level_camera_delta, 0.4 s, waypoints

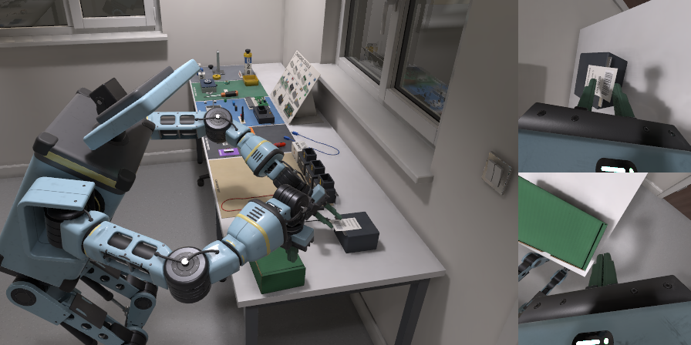R 103 845 921, 8 99 12, 83 0 -56, 0. L 260 903 1162, 77 61 -20, -63 76 -12, 30. Base. Camera 1746, 1 53 85, 100 -1 0

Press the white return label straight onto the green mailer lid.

R500500500500500500505 L501500501500499500488 B500500500
